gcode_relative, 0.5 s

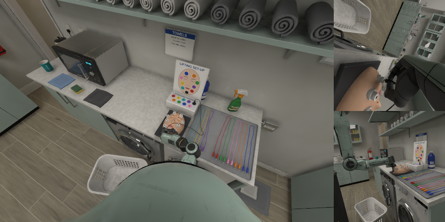R 563 56 100, 91 17 -37, -22 97 -12, 0, tips 20 45 128, 24 68 131, 8 54 76, -13 51 68. Base. Camera 104 9 911, 60 7 -80, 11 -99 0

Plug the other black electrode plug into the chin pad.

G91 G1 X1.4 Y2.0 Z-0.4
M100 (index) 0.3 -1.3 -1.9
